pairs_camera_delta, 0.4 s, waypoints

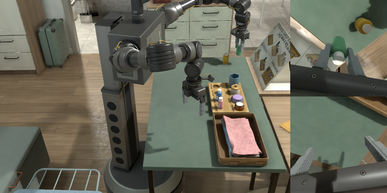R 223 46 1491, 6 83 56, 52 45 -72, 110. L 615 -323 2097, 7 82 56, -45 -48 75, 34. Base. Camera 1081, -6 -83 -56

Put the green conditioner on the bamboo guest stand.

R: position x=+0 y=+0 z=+0 | L: position x=-73 y=+45 z=-92 rotation rx=-2.2 ry=-24.5 rz=-16.3 grip=-2 | base forward=+0 left=+0 turn_left=+0.0
